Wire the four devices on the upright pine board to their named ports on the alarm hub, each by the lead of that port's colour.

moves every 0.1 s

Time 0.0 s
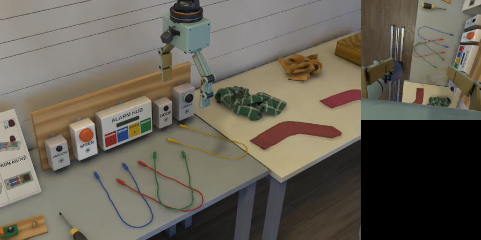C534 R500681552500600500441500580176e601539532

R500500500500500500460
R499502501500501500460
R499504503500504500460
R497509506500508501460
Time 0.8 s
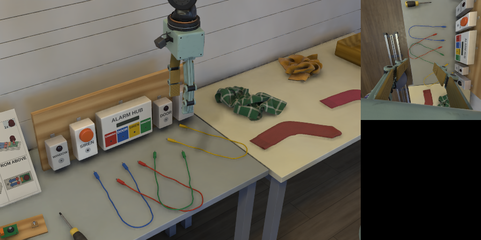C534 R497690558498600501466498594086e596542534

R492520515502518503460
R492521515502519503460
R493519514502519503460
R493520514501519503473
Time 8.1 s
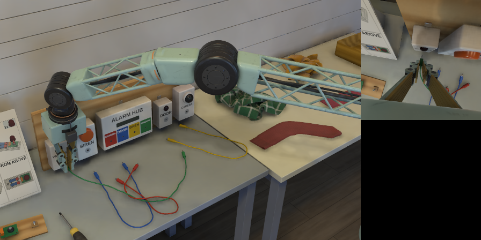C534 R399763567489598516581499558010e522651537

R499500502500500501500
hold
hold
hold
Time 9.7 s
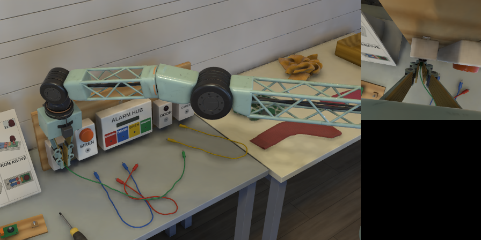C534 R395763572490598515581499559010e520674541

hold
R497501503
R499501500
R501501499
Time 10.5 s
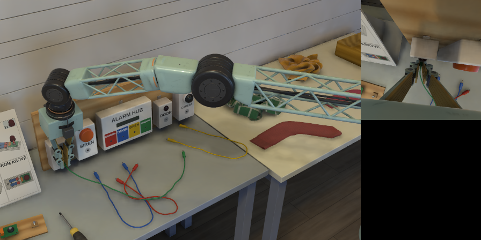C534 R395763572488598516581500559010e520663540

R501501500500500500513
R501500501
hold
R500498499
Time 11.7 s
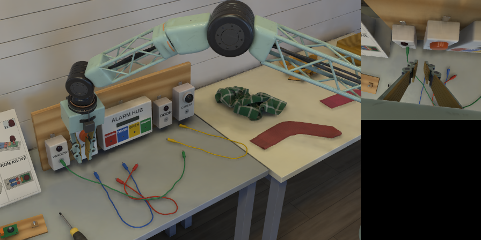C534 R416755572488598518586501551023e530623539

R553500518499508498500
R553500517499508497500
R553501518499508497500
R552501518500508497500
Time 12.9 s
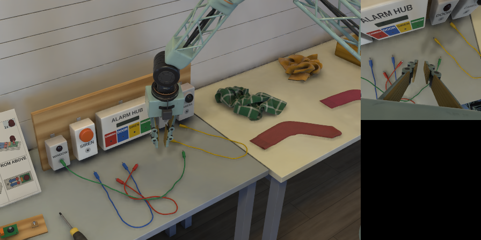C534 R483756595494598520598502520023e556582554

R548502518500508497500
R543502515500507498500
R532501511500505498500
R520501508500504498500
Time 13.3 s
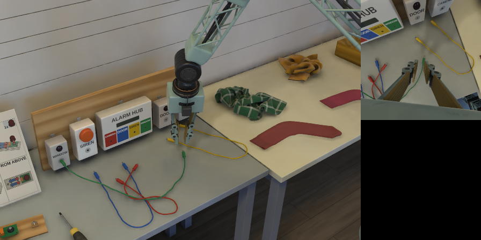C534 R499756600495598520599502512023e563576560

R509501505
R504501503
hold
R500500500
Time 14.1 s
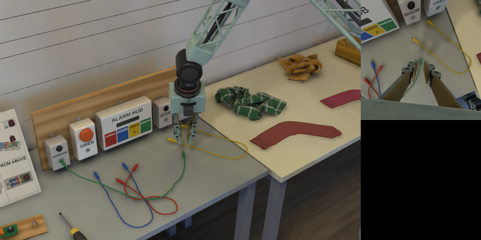C534 R501758601498598520599500510023e563576561

R499526501
R499533501500501500500
R500535500
R500528500
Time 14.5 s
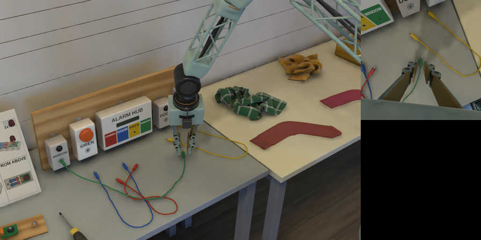C534 R501770602499598520600499509023e557585563

R500518499
R500512500
hold
hold
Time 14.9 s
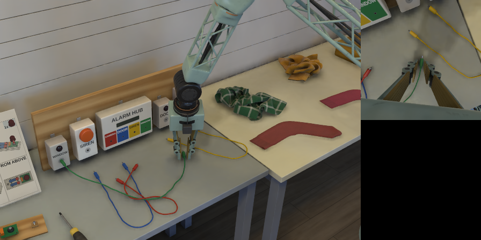C534 R501776601498598520600500509023e554589564

R500501500
R500501500500500500477
hold
hold
hold
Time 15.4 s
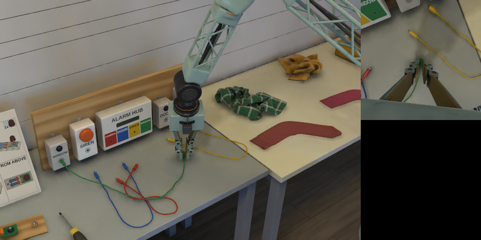C534 R501776601498598520600500509011e554589564

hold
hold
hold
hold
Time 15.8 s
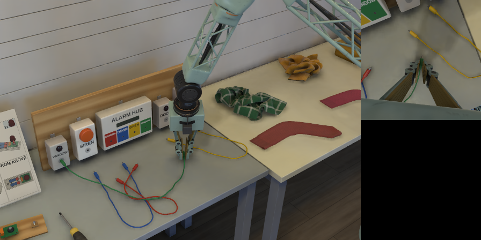C534 R501776601498598520600500509010e554589564

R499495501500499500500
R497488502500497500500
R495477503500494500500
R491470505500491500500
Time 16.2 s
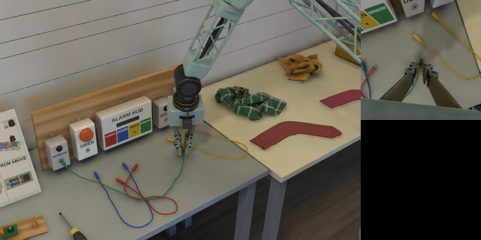C534 R499769602497598520599500516011e557586564

R485471508500488499500
R478477512500486499500
R471489516500485500500
R467497518500483501500
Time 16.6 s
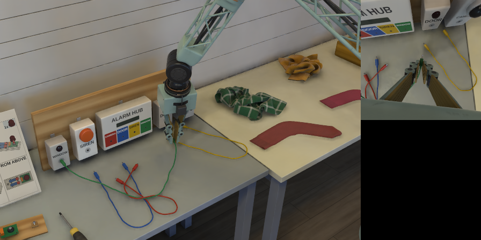C534 R489761608494598519593499536011e559583565

R464502519500482501500
R465503519500483501500
R468502519500487502500
R474503519501490502500
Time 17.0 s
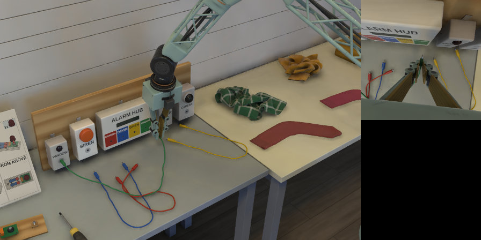C534 R475762616491598516583499556010e556590570

R483502516
R491502511501498502500
R496501506
R498500503
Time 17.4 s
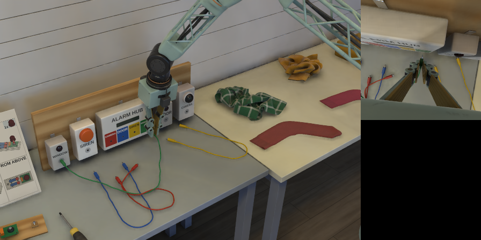C534 R471763620488598516581500559010e554594573

hold
hold
hold
R498499502
R497499504
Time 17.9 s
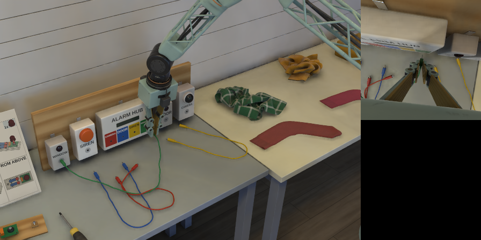C534 R471763620488598517581500559010e554594573

R496500506
R496500506
R495501507
R494501508
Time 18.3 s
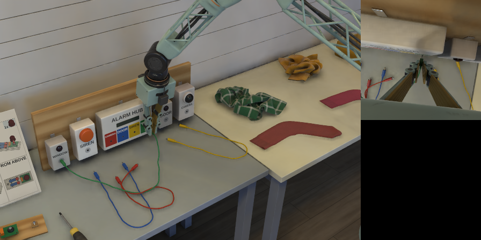C534 R469763622489598516581500559010e554596574

R492501511
R492501511
R493501510
R495501508
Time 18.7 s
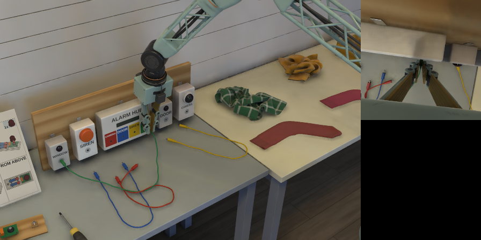C534 R467763625490598515581499559010e553598576

hold
hold
R497501503
R499501500
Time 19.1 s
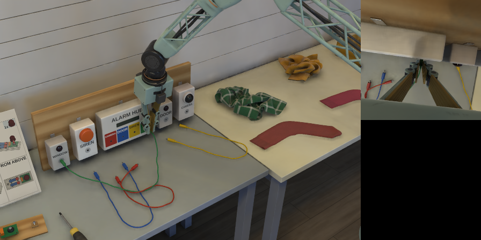C534 R467763625489598515581500559010e553598575

R501501499
hold
R502500500
hold
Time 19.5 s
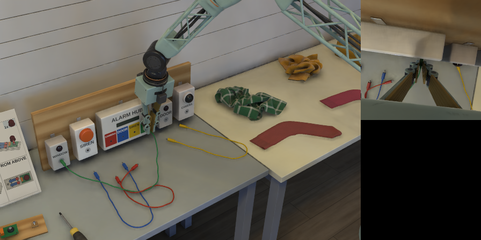C534 R467763625488598516581501559010e554597575

hold
R501500500500500500513
R501500500499500500500
R501499500
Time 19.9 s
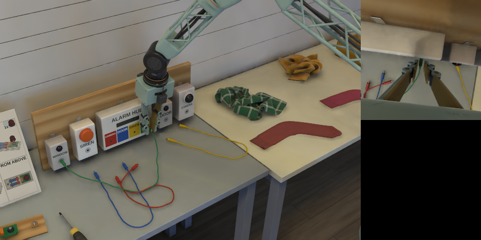C534 R468763625488598517581500559023e554597575

R500498499
R503495495
R507491491
R513485488
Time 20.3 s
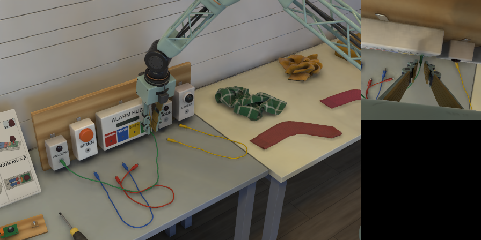C534 R469760622488598517581500559023e555594574

R519480488500498500500
R529485498499495500500
R537493511499493499500
R542501523499491499500
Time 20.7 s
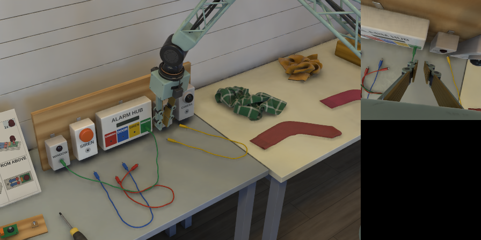C534 R482755623486598516576500565023e562584573

R544502529499490499500
R544503534499490499500
R541503536500490499500
R536502533500490499500
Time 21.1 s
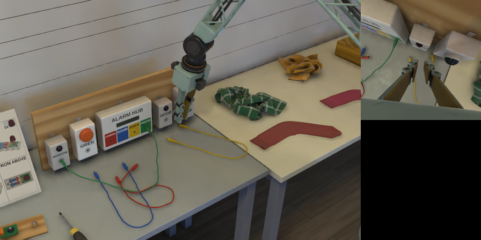C534 R500756637483598514565501576023e573579585

R530502529500492499500
R520502522500494499500
R512501513
R506501506501499499500
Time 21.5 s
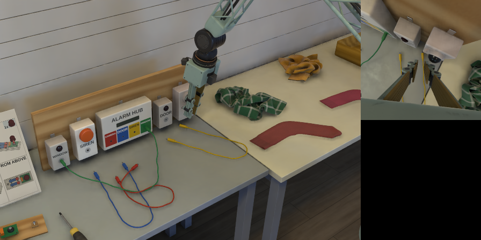C534 R508756645482598512559501581023e579579593

R503501503501499499500
hold
hold
hold
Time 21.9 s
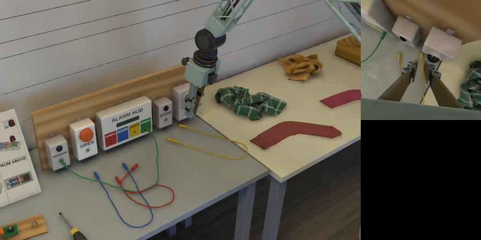C534 R509757646483598512558500581023e579579593

R497506502500501500500
R495513505
R494526506500501500500
R493534506500501500500
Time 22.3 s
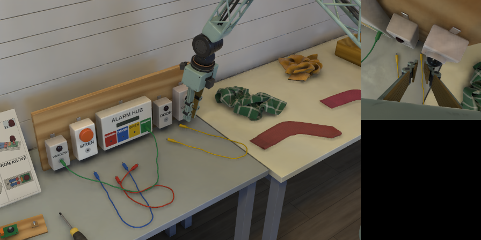C534 R507764648484598512559500580023e576584595

R493536506
R494531505
R497519503
R498512501
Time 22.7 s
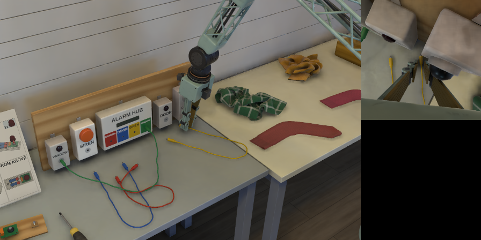C534 R504776650484598512560500580023e570594600

R499505500
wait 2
R500502500500500500490
R500502500500500500490
R500502500500500500490
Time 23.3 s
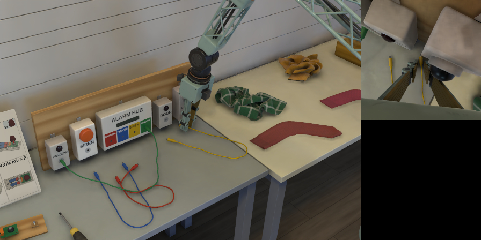C534 R504776650484598512560500580023e570595600

hold
R500502500500500500486
hold
hold
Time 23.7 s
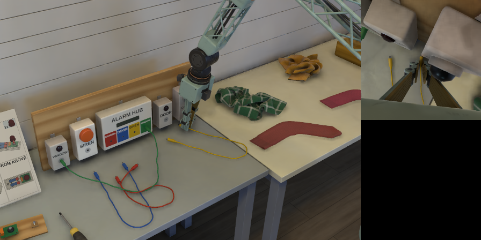C534 R504776650483598512560500580011e570595600

hold
hold
hold
R503499495
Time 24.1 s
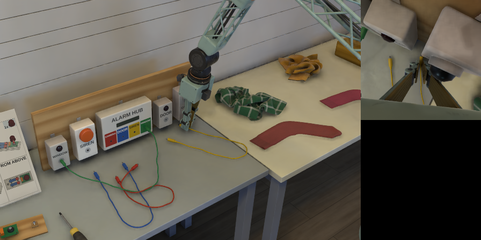C534 R504776650483598512560500580010e570595600

R506494491
R505482489500502500500
R501470490500503500500
R497461488499505499500
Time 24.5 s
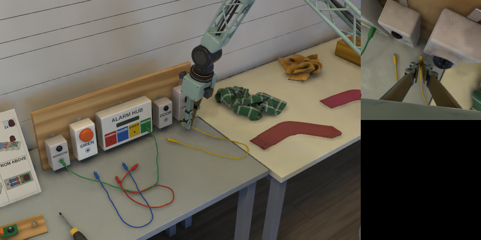C534 R506769645483598513562500579010e572588596

R492459487499505499500
R483468480499506499500
R474481473500506499500
R466494467500506499500
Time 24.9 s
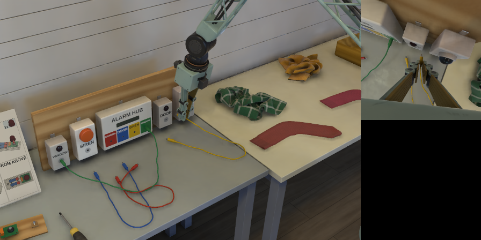C534 R501757639484598514567501574010e573580586

R463499464500506500500
R462502463500506501500
R462502462500506501500
R462501462500506501500
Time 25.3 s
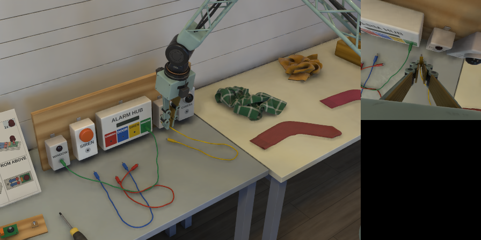C534 R484756622487598516575499566010e563583574

R462502463500506501500
R464503467500505501500
R468505475499504501500
R473510490499503502500
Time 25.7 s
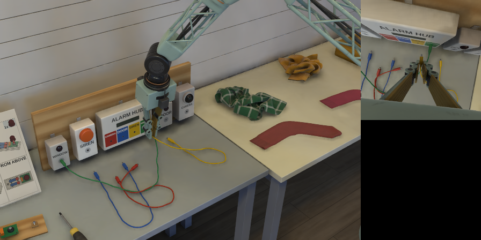C534 R468757608489598517580498560010e554589564

R478513503
R486513509
R493509509
R497504506
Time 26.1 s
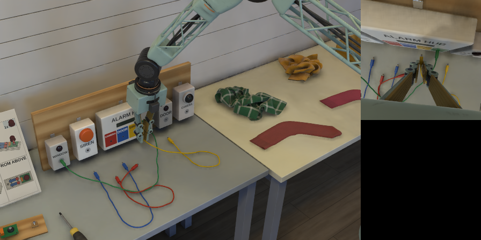C534 R462762610488598516581500559010e550596566

R499502504
hold
hold
hold
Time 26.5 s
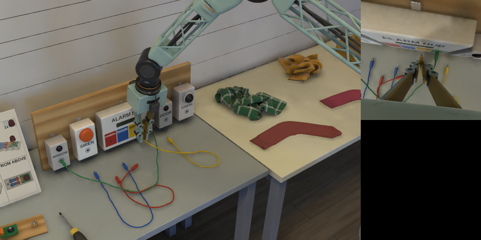C534 R461763611487598517581500559010e550597566

hold
R497500504
R495501508
R494501509
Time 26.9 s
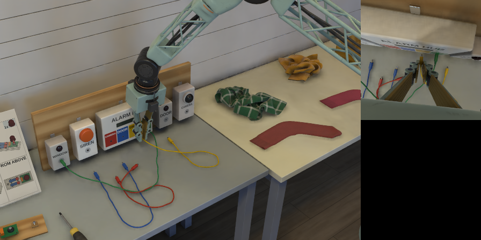C534 R460763613488598516581500559010e550598567

R494500507
R495499506
R495501507
R493501510
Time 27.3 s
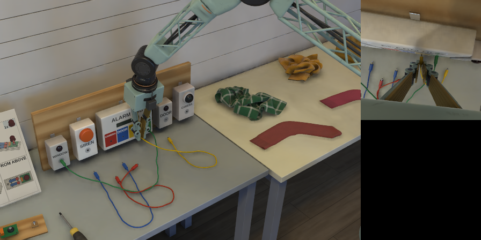C534 R459763614489598516581500559010e549600568

R490501513
R490502514
R489502514
hold
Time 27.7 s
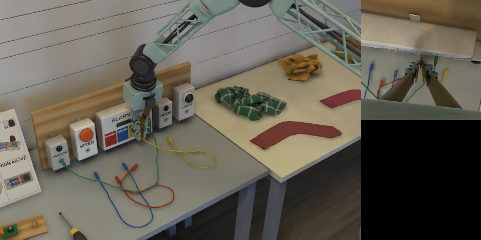C534 R459762614490598514581499559010e548601569

hold
R494502506
R499502500
R503501496
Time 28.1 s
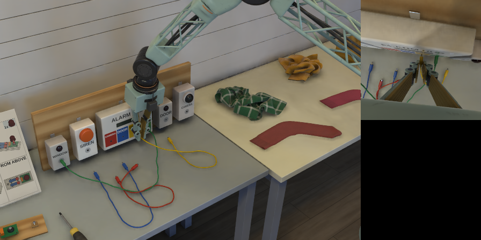C534 R459763614486597518581500559010e549599568

R506499494
R505499493
R504500493
hold
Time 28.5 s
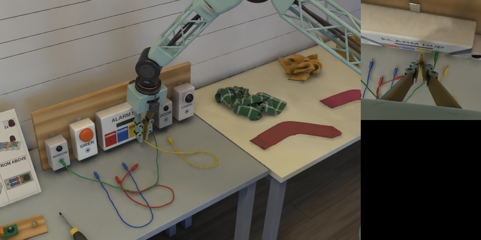C534 R461763611487598517581500559010e550597567

hold
hold
hold
hold
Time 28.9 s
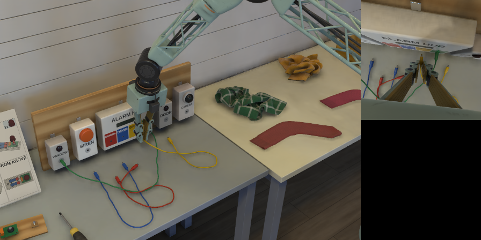C534 R461763611488598517581500559010e550597566

R498500503500503500500
R495500507500505500500
R494500508
R495500507
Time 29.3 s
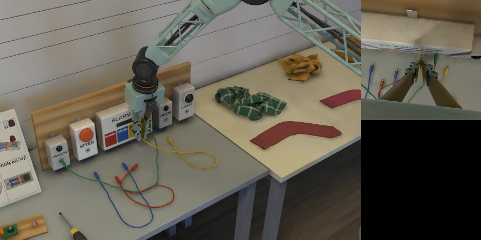C534 R460763613489598517583500555010e549599567

R496500506
R495501508
R493501509
R492501510
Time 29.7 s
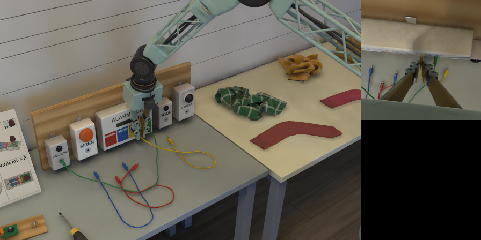C534 R458763615490598516583500555010e548601569

R492501509
R493501508
R494501507
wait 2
R497501503
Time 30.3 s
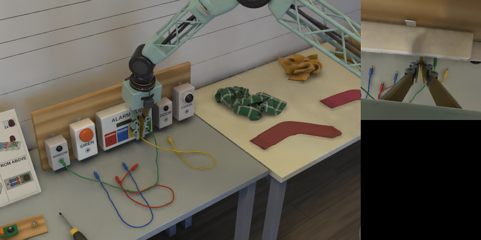C534 R458763616490598516583500555010e548602569

R499501500
R500501499
R501500499
hold
